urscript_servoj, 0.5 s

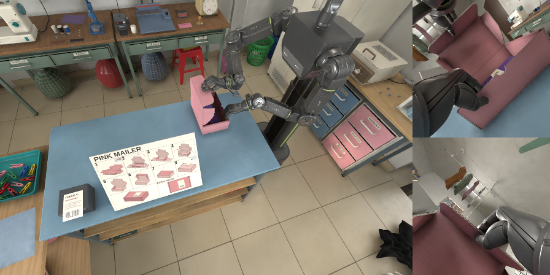R joints 62 20 -93 96 -42 -76 102, 614 10 1061, 90 6 -43, 43 4 90, 0, tips 13 32 104, 18 42 105, 5 43 103, -12 41 103, -23 39 92. L joints -4 7 -27 113 -20 -48 27, 487 61 879, 42 -6 -90, -89 13 -43, 0, tips 13 -34 104, 17 -45 105, 3 -43 105, -11 -41 102, -24 -43 92. Torso joints 792. Base. Camera 870 713 1777, -21 -50 -84, -95 30 6
servoj([1.0797, 0.3550, -1.6176, 1.6675, -0.7293, -1.3345, 1.7762]) # right
rq_move(255) # right
set_thumb([0.013, 0.032, 0.104]) # right
set_index([0.018, 0.042, 0.105]) # right
set_middle([0.005, 0.043, 0.103]) # right
set_ring([-0.012, 0.041, 0.103]) # right
set_little([-0.023, 0.039, 0.092]) # right
servoj([-0.0715, 0.1208, -0.4713, 1.9670, -0.3547, -0.8334, 0.4778]) # left
rq_move(255) # left
set_thumb([0.013, -0.034, 0.104]) # left
set_index([0.017, -0.045, 0.105]) # left
set_middle([0.003, -0.043, 0.105]) # left
set_ring([-0.011, -0.041, 0.102]) # left
set_little([-0.024, -0.043, 0.092]) # left
set_torso([0.792])
set_base([0.000, 0.000, 0.0000])

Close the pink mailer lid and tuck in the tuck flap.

servoj([1.0786, 0.3525, -1.6159, 1.6622, -0.7302, -1.3318, 1.7772]) # right
set_thumb([0.019, 0.068, 0.081]) # right
set_index([0.015, 0.020, 0.093]) # right
set_middle([0.004, 0.035, 0.100]) # right
set_ring([-0.010, 0.034, 0.100]) # right
set_little([-0.022, 0.038, 0.091]) # right
servoj([-0.0722, 0.1152, -0.4690, 1.9483, -0.3630, -0.8226, 0.4850]) # left
set_thumb([0.014, -0.052, 0.096]) # left
set_index([0.017, -0.034, 0.100]) # left
set_middle([0.004, -0.035, 0.102]) # left
set_ring([-0.009, -0.035, 0.099]) # left
set_little([-0.022, -0.041, 0.091]) # left
set_base([0.000, 0.000, -0.0001])
